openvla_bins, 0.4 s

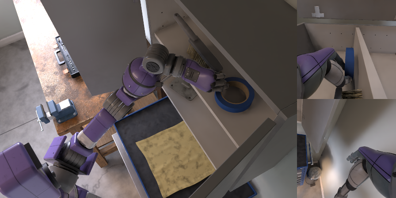R -162 506 651, 10 52 85, 94 22 -25, 96, tips 15 -12 123, 21 106 124, 4 106 125, -13 107 122. L 230 -49 806, 86 2 51, -43 -52 74, 3, tips 15 -34 124, 17 -59 125, 6 -44 63, -10 -42 56. Camera 1009, -10 -52 -85

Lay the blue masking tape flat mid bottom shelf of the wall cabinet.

128 128 128 128 128 128 255 128 128 128 128 128 128 128 128 128 128 128 128 90 144 123 126 124 119 0 128 128 128 128 128 128 128 128 128 128 128 128
